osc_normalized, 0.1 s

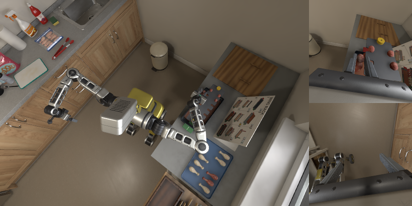R 308 -458 178, 0 0 -100, 0 -100 0, 110. L -366 389 167, -81 17 -56, 20 98 0, 24. Base. Camera 174 359 1281, -24 -23 -94, -48 87 -9

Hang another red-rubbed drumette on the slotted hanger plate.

[0.000, 0.000, 0.000, 0.000, 0.000, 0.000, -1.00, 0.012, 0.054, -0.001, 0.000, 0.000, 0.000, 1.00, 0.000, 0.000, 0.000]
